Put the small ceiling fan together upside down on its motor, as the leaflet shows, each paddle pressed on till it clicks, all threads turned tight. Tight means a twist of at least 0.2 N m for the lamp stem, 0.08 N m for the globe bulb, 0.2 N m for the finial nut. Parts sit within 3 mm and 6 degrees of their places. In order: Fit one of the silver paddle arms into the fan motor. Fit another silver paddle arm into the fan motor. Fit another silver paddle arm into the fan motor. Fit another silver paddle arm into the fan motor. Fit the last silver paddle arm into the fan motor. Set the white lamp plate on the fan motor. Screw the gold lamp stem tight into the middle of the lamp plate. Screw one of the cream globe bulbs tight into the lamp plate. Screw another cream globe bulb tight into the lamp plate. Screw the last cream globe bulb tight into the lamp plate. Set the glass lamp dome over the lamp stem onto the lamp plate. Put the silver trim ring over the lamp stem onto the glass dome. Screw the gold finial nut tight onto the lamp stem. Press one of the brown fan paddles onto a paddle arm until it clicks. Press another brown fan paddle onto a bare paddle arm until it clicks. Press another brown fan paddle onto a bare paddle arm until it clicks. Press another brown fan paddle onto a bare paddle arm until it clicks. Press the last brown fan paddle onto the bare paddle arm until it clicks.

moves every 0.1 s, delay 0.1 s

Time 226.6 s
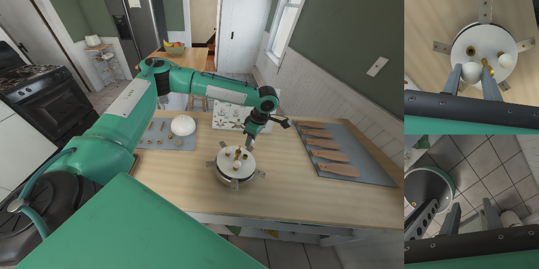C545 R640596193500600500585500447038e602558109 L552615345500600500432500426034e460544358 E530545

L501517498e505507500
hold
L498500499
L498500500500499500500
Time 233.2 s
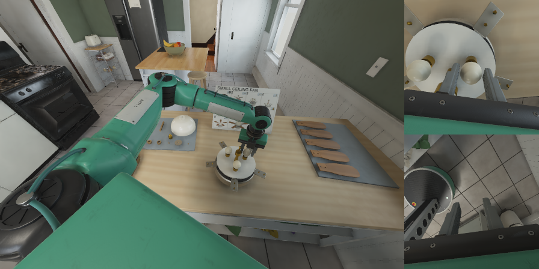C545 R641596193500600500585500447038e601557109 L552631345499600500596501471041e463556359 E530545

L499499500501441500500e501499500
Re503502502 L499499499500442500500
L499499500500441500500e500499500
L498499500500442500500
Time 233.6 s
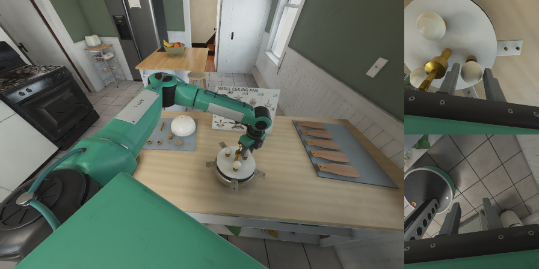C545 R641596193500600500585500447038e601557109 L552632345500600501582500557041e463556359 E530545

L499498500500441500500e501498500
Re502502501 L498500499500441500500
L499499499500442500500e501499500
Re502502500 L498500499500441500500
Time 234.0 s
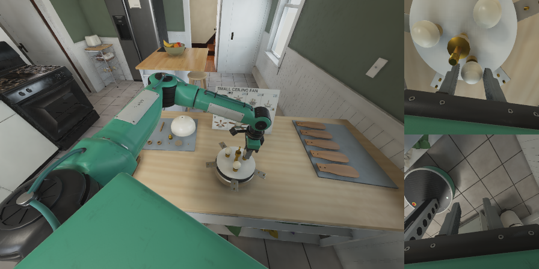C545 R641597193500600500585500447038e601557109 L552632345499600501508499600041e463556359 E530545

L499499500500441500500e501499500
Re503503502 L498500500500442500500
L499498500500441500500e501498500
Re503503502 L498500499500441500500
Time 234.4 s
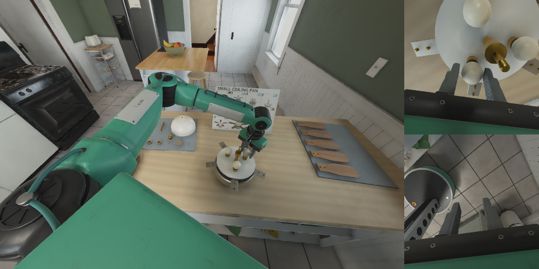C545 R641597193500600500585500447038e601557109 L552632345499600501428499569041e463555359 E530545

L499498499500442499500e500498500
L498500499500442500500
L499498500500442500500e501498500
Re501503501 L498500499500442500500e502498499
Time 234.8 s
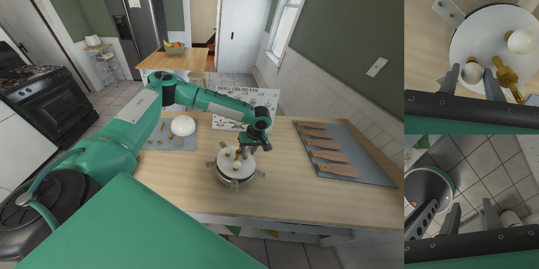C545 R641597193500600500585500447038e601557109 L552632345499600501401499486041e463555359 E530545

L499499500500441500500
L499500499500445500500e500501500
L499499500500466499500
L498500500500488500489
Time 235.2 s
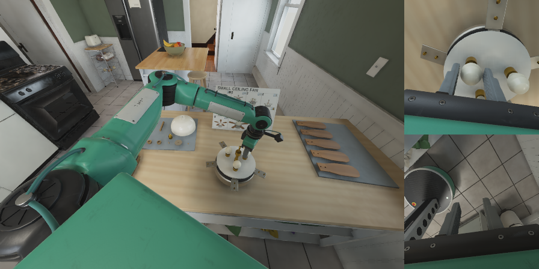C545 R641596193500600500585500447038e601558109 L552632345499600501446500416041e463554359 E530545

hold
hold
hold
L498499499501504500500
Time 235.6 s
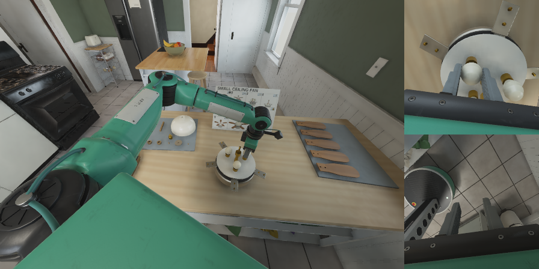C545 R640597193500600500585500447038e601558109 L552632345499600501456500410034e463555359 E530545

L498499499500525499500
Re503500501 L499499499500547499500e501500500
L499499499500557500500
L499499499500559500500
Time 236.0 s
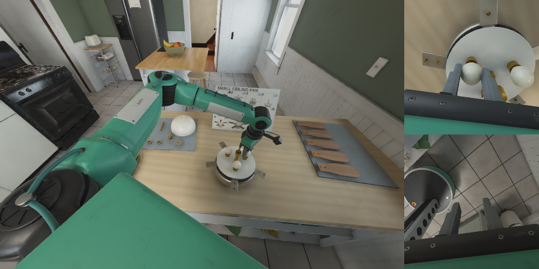C545 R640596193500600500585500447038e601557109 L552632345499600501413500451033e463554359 E530545

L499499499500558499500e500500500
L499499499500558499500
L499499499500559500500
L499499499500559499500e500502500
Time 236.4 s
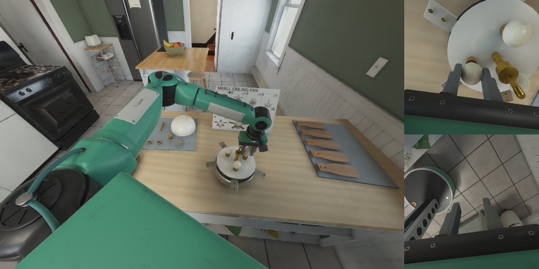C545 R641597193500600500585500447038e601557109 L552632345499600501403499525033e463555359 E530545

L499499499500559499500
L499499499500558500500e500501500
L499499499500559500500
Re503499501 L499499499500558500500e501499500
